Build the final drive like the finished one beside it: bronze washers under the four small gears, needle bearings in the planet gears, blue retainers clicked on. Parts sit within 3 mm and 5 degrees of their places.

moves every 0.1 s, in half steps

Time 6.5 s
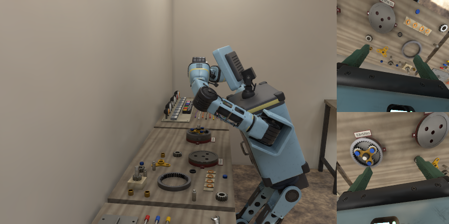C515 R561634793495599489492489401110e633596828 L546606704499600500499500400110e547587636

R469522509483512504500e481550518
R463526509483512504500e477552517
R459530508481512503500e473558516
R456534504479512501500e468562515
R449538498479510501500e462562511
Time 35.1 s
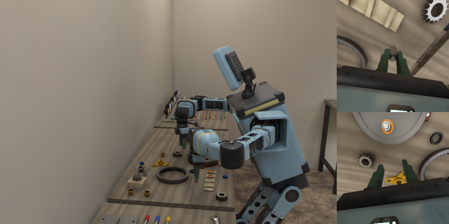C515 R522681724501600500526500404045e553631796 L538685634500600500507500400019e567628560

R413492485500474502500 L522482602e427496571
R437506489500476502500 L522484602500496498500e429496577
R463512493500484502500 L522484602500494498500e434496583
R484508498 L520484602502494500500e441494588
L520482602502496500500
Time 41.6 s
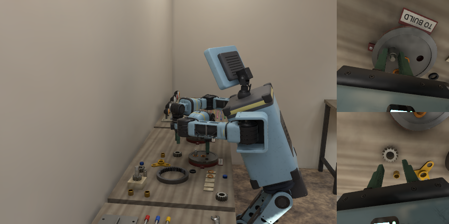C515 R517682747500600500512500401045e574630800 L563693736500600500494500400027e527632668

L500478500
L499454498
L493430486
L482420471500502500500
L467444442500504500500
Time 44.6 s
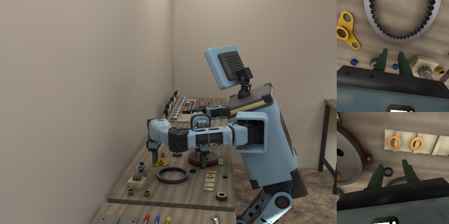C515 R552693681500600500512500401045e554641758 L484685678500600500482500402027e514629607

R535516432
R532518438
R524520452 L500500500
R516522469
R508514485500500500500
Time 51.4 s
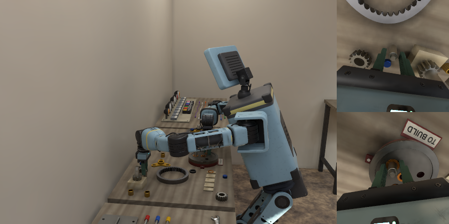C515 R563698735500600500545500411032e587643809 L469698670500600500482500402032e515635608

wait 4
L500500498
hold
hold
hold
R500500500500500500510 L500500500500502500468
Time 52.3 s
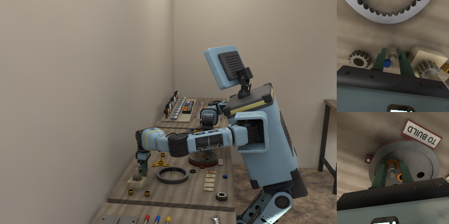C515 R563698735500600500545500411032e587643809 L469698670500600500482500402032e515635608

R500500500500500500508
hold
hold
hold
hold
R500490500500506500500 L502488500
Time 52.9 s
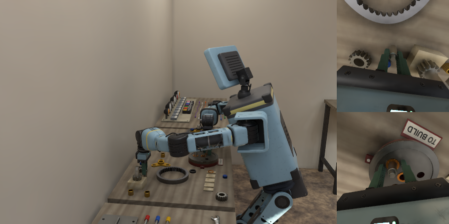C515 R563698735500600500545500411040e587643809 L469698670500600500481500402019e515635608

R500474500500516500500 L505468503
R500450502500526500500 L523448514500498500500
R499428506500532500500 L553440528
R494418517500536500500 L579450540e499472496
R486420530500538500500 L592472545e498480501
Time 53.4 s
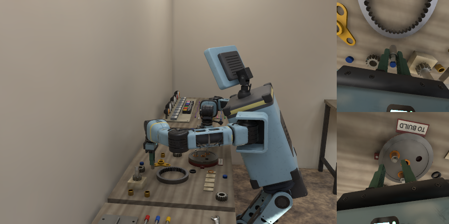C515 R562681738500600500518500402040e586636810 L482686676499600500482500402019e515629606

R480446547500538500500 L599488549
R474488564500536500500e550484533 L601496552
R471524569500536500500 L600496554500498498500
R472548565500536500500 L602498552
R480556549500534500500 L601500550
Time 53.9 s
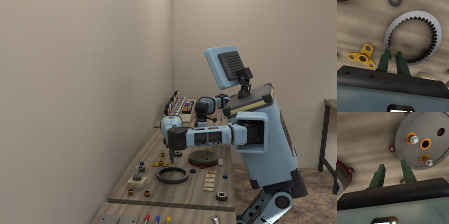C515 R555683754500600500484500401040e598633818 L510685690500600500482500402019e514628612

R489550528502530500500 L601498550500500498500
R495534511502522500500 L601498552
R499514504 L599498551
L601498552
R500500500 L601498550
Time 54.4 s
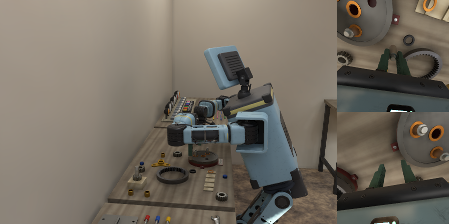C515 R554689757500600500471500404040e601636818 L537685704500600500482500402019e513629629

L601500550
L599502549500498498500e516500584
L584508543
L560516531
L535518517
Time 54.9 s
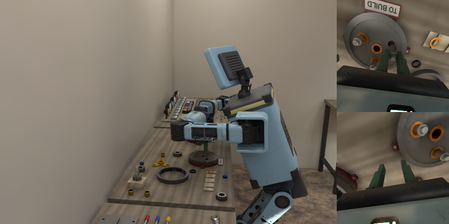C515 R554689757500600500471500404040e601636818 L559688715500600500483500401019e517631649

L513508505
hold
hold
hold
L500502500
L500506502
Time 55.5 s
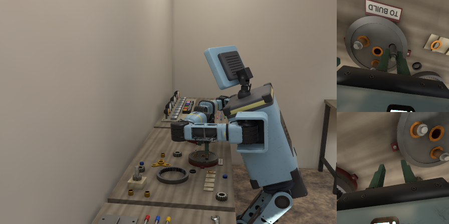C515 R554689757500600500471500404040e601636818 L560688715501600500483500401019e518632650

L500510502
L500510500
L500510500
L500510500
L500510500
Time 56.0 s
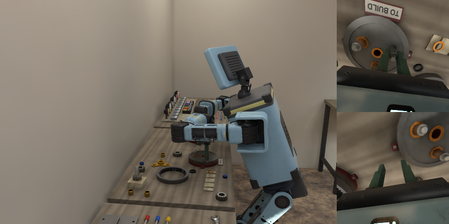C515 R554689757500600500471500404040e601636818 L560691715500600500483500401019e518633650

L500510498
L500508498
L500510498
L500508498
hold
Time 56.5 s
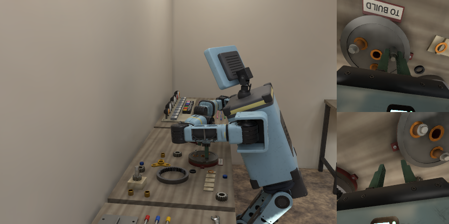C515 R554689757500600500471500404040e601636818 L560693715501600500483501401019e518635650

hold
R500500500500500500505 L500500498500500502521
hold
hold
hold
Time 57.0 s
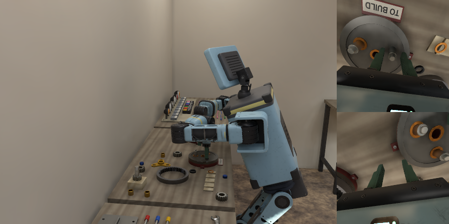C515 R554689757500600500471500404045e601636818 L560694715500600500483500401040e518635650

L500496500
L500478500
L498454500
L492426492
R500498498 L481412479
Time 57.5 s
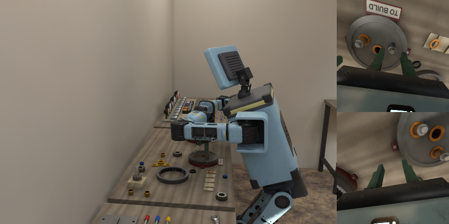C515 R554689757500600500471500404045e601636818 L559684714500600500483500401040e518629649

R501488488 L458440455
R502480474 L439480431
R504480451 L428506418
R506484434 L426514416
R507490423 L426518416498502500500
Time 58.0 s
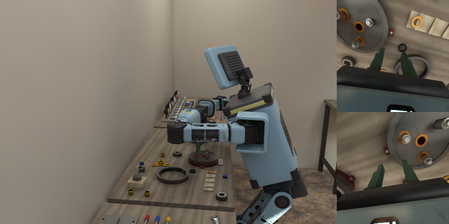C515 R555685749500600500471500404045e593636814 L545677699500600501483501401040e513627626

R509494422e433500455 L428518418
R509498420e434500451 L426518418
R508498419 L426518416
R508500419 L426518416
R509500422 L426518418e528500412
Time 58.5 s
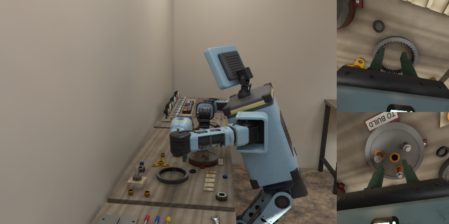C515 R557684725500600500471500404045e575637800 L523682674500600500482500402040e517629597

R509500422 L426518418e530498419
R507498421 L428516418e533500426
R508498419 L428516418
R508500419 L426516418500502502500
R509502422 L426518416
